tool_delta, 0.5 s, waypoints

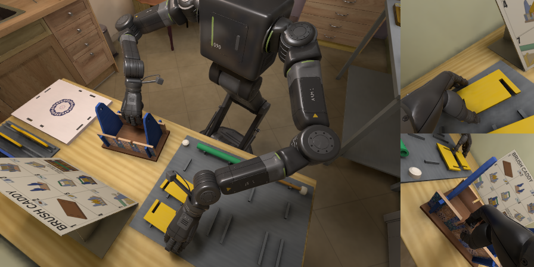R -278 650 519, -13 99 4, -5 3 -100, 6, tips 17 35 124, 21 58 126, 5 55 125, -12 51 121, -28 52 109. L -88 686 103, -17 98 8, 50 1 87, 85, tips 15 1 126, 21 -96 127, 4 -103 125, -13 -102 122, -28 -101 104. Base. Camera 720, -1 82 57, 100 1 0

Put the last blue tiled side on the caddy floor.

R491497432500500500527t499486500i499515499m499518501r500516500l500518500 L500500504500500500507t500506498i500495499m500502500r500500500l500500500 B500500500
